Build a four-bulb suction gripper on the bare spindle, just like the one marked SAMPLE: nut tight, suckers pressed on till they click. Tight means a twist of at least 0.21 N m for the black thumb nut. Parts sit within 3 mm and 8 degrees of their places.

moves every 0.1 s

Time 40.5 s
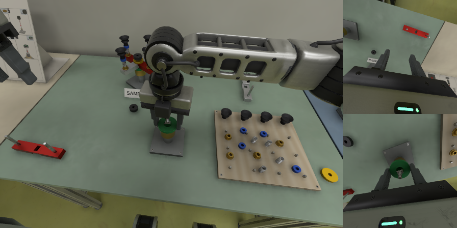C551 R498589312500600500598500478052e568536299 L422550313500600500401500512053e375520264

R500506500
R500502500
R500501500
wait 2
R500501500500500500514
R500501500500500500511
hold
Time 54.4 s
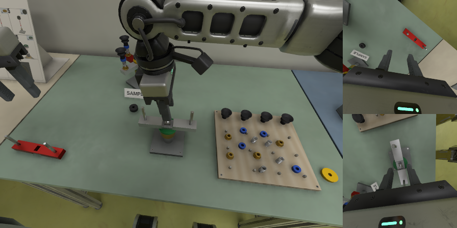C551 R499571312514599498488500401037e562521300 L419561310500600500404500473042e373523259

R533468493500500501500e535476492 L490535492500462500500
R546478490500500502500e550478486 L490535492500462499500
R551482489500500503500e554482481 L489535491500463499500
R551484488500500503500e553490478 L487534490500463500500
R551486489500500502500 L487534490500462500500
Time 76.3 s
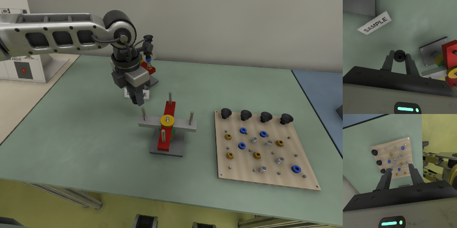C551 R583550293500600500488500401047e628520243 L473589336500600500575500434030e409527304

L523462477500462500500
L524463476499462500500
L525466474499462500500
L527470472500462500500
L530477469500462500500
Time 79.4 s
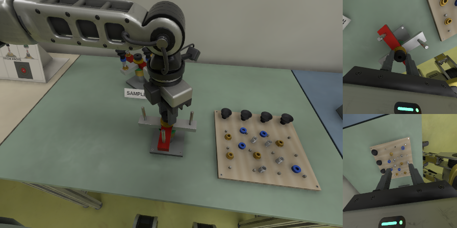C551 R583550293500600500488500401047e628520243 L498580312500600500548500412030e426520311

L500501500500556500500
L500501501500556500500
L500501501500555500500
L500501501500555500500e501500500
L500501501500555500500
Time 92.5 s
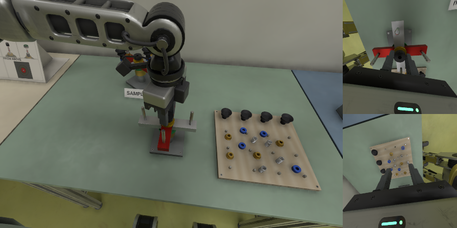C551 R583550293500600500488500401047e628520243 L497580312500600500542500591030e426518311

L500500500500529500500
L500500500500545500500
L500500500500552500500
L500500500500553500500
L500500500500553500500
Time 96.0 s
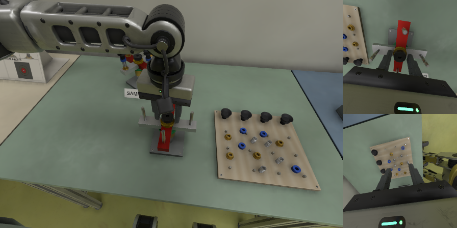C551 R583550293500600500488500401047e628520243 L498581312500600500401500513041e425524311

L500500500500448500500
L500500500500447500500
L500500500500447500500
L500500500500447500500
L500500500500446500500e501497500
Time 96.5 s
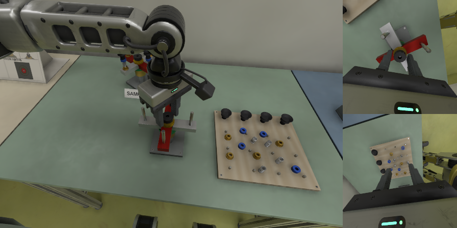C551 R583551293500600500488500401047e628520242 L498581312500600500433500425041e426524311

L500500500500446500500
L500499500500447500500
L500500500500447500500
L500500500500447500500e500495499
L500500500500447500500
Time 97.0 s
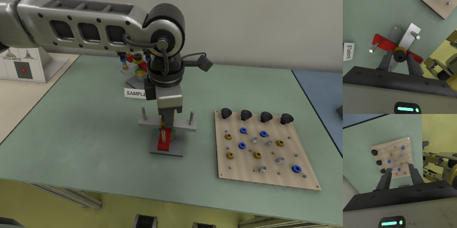C551 R583550293500600500488500401047e628520243 L498581312500600500525500403041e426521311

L500499500500447500500
L500499500501447500500
L500501500501447500500
L500500500500447500500
L500500500500446500500
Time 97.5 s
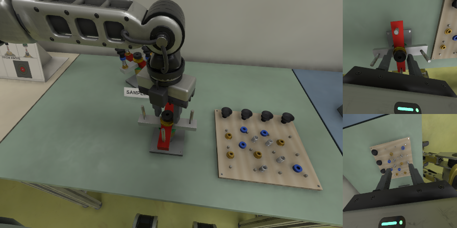C551 R584551293500600500487500401047e628521242 L499581312500600500594500465041e427521312

L500500500500446500500
L500500500500447500500
L500500500500447500500
L500500500500447500500
L500500500500447500500
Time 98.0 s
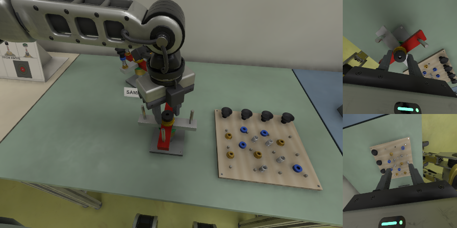C551 R584551293500600500487500401047e628522242 L499581312500600500586500551041e427520312

L500500500500447500500
L500500500500455500500e500494500
L500500500500475500500
L500500500500492500500
hold
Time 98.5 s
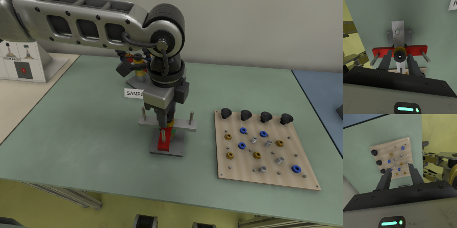C551 R583550293500600500488500401047e628520243 L497581312500600500540500592041e426518311

L500500500500500500460
hold
hold
hold
L500500500500509500500
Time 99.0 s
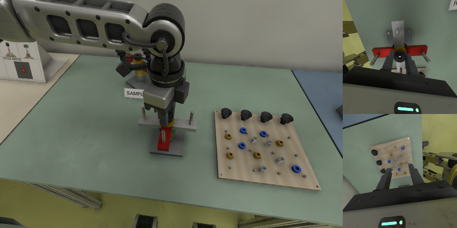C551 R583550293500600500488500401047e628520243 L497581312500600500541500591030e426518311

L500500500500528500500
L500500500500545500500
L500500500500552500500
L500500500500553500500
L500500500500553500500
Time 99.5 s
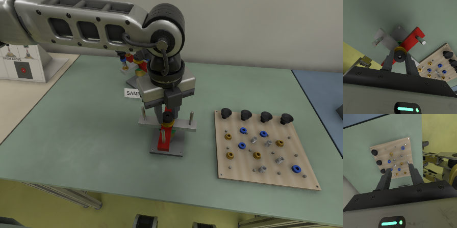C551 R583550293500600500488500401047e628520243 L498581312500600500595500530030e426520311

L500500500500553500500
L500500500500554500500
L500500500500554500500e501499500
L500500500500553500500
L500500500500553500500
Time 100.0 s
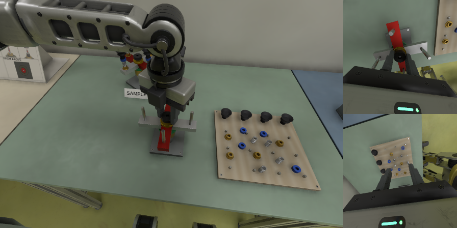C551 R583550293500600500488500401047e628520243 L498581312500600500578500438030e425521311

L500500500500553500500
L500500500500553500500
L500500500500553500500
L500500500500553500500
L500500500500554500500
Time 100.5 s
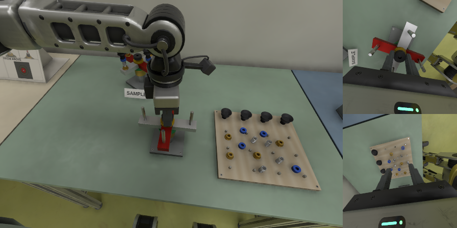C551 R583550293500600500488500401047e628520243 L498581312500600500492500400030e425522311

L500500500500554500500e500499500
L500500500500553500500
L500500500500553500500
L500500500500553500500
L500500500500553500500
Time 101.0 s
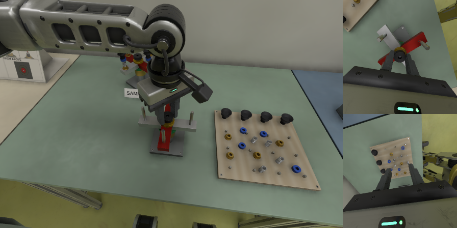C551 R583550293500600500488500401047e628520243 L498581312500600500418500443030e426523311

L500500500500553500500
L500500501500553500500
L500500501500554500500e500499500
L500500501500546500500
L500500500500525500500
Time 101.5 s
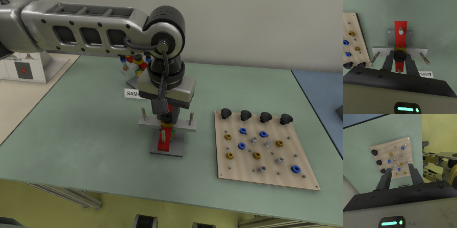C551 R583551293500600500488500401047e628520243 L498581312500600500405500532030e426524311

hold
hold
L500500501500500500515
L500500501500500500511
L500500500500499500500
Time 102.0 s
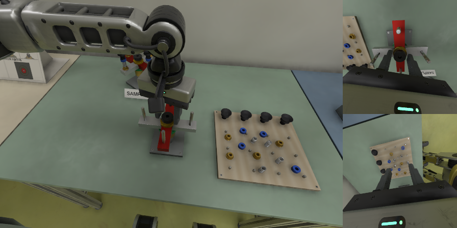C551 R583551293500600500488500401047e628520242 L498581312500600500408500538041e426524311

L500500499500483499500
L500500499500462499500
L500501500500450500500
L500501500500447500500e502497500
L500500500500447500500
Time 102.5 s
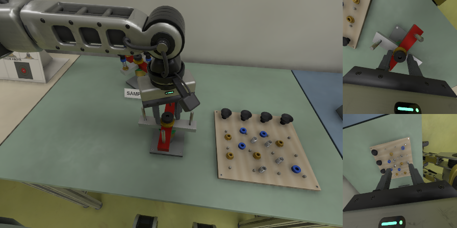C551 R583550293500600500488500401047e628520242 L498581312500600500406500465041e425523311

L500499500500447500500
L500499500500447500500
L500500500500447500500
L500500500500447500500
L500500500500447499500e500495499
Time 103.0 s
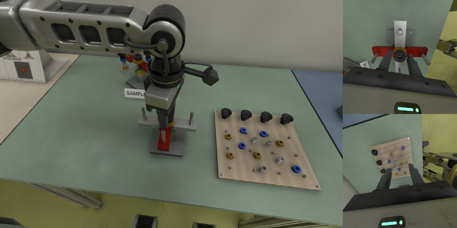C551 R583550293500600500488500401047e628520243 L498581312500600500467500406041e426523311

L500500500500447499500
L500500500500447500500
L500500500500447500500
L500500500500447500500
L500500500500447500500
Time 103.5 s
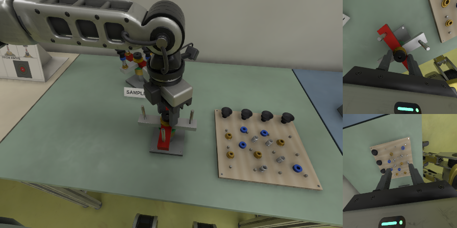C551 R584551293500600500487500401047e628521242 L499581312500600500559500419041e427522312

L500500500500446500500
L500500500500447500500
L500500500500447500500
L500500500500447500500
L500500500500447500500
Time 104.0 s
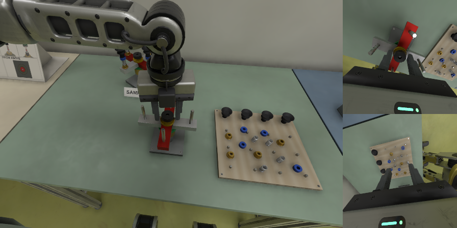C551 R584551293500600500487500401047e628522242 L499581312500600500599500513041e427521312

L500500500500447500500
L500500500500447500500e500494500
L500500500500447500500
L500500500500448500500
L500501500500464500500
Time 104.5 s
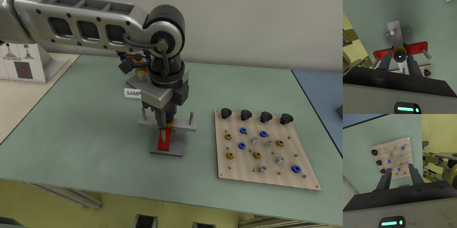C551 R583550293500600500488500401047e628520243 L498581312500600500547500589041e426519311

L500500500500485500500
hold
L500500500500500500460
hold
hold
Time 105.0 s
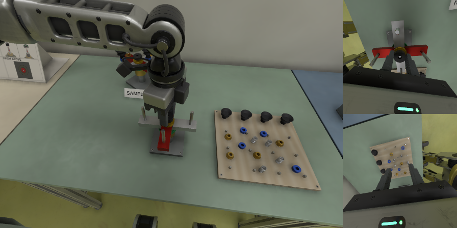C551 R583550293500600500488500401047e628520243 L498581312500600500541500591030e426519311

hold
L500500500500502500500
L500500500500518500500
L500500500500539500500
L500500500500550500500
L500500500500553500500
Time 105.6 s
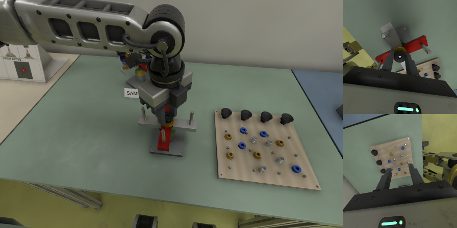C551 R583550293500600500488500401047e628520243 L498581312500600500578500563030e426520311

L500500500500553500500
L500500500500553500500
L500500500500553500500e500500500
L500500500500553500500
L500500500500553500500
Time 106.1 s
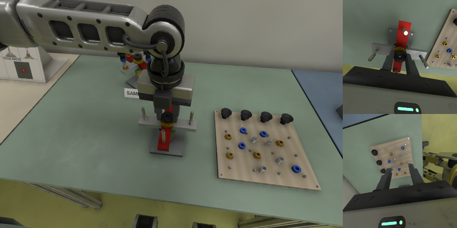C551 R583550293500600500488500401047e628520243 L498581312500600500596500471030e425521311

L500500500500553500500
L500500500500554500500
L500500500500554500500
L500500500500553500500e501499500
L500500500500553500500
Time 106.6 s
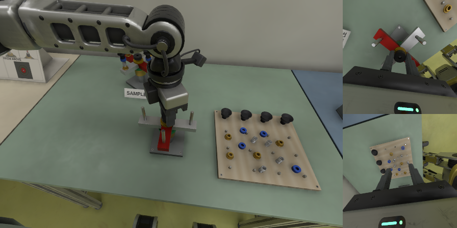C551 R583550293500600500488500401047e628520243 L498581312500600500530500405030e425522311

L500500500500553500500
L500500500500553500500
L500500500500553500500
L500500500500553500500
L500500500500553500500
